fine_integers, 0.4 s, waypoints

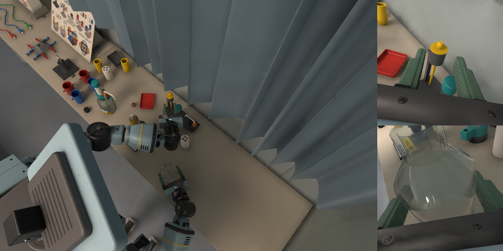R 417 -52 64, 44 83 -33, 88 -47 -1, 82. L 659 129 187, 72 66 -22, 67 -74 -1, 40. Base. Camera 219 -314 1282, 34 25 -91, 61 -79 1
41750,-5239,6419,-18588,-11092,-13152,8218,65911,12878,18707,-20086,-7717,-15964,4040,0,0,0

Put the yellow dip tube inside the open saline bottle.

41744,-5243,6129,-18664,-11142,-13084,7226,72316,18337,16385,-20147,-7638,-16011,4040,5,6,1
